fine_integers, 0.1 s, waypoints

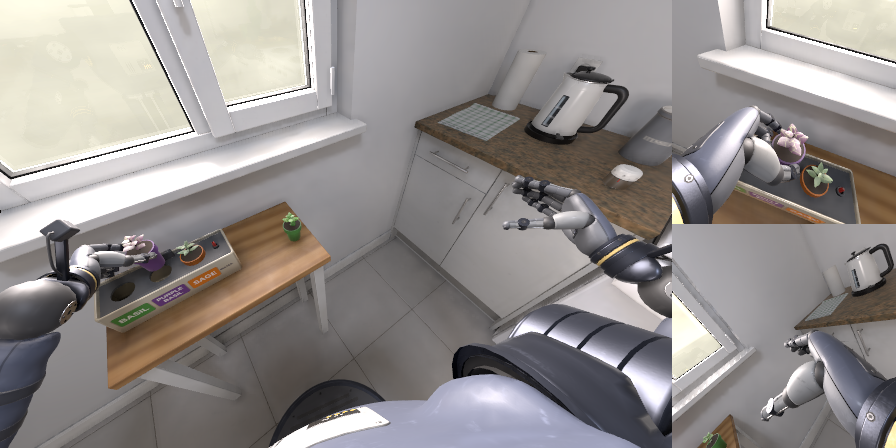R 307 -464 295, 78 56 -26, 61 -76 20, 96, tips 15 -12 123, 21 106 124, 4 106 125, -13 107 122, -28 104 102. L 549 295 172, 56 -46 -69, -63 -78 0, 34, tips 15 -14 124, 15 -80 125, 6 -45 62, -10 -43 56, -22 -41 51. Base. Camera 124 -26 590, 63 -23 -74, -34 -94 0
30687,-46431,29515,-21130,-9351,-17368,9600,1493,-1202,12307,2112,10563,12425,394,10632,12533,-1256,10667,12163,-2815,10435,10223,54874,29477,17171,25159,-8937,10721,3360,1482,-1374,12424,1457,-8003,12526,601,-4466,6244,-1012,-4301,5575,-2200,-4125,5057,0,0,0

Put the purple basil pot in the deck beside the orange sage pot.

30713,-46396,29522,-21137,-9344,-17368,9600,1492,-1200,12307,2112,10562,12425,393,10631,12533,-1256,10666,12164,-2815,10434,10224,54592,29895,16063,24951,-9176,10629,1904,1584,-2872,12224,1608,-6496,12341,601,-4468,6235,-1023,-4324,5563,-2160,-4127,5050,0,0,-3
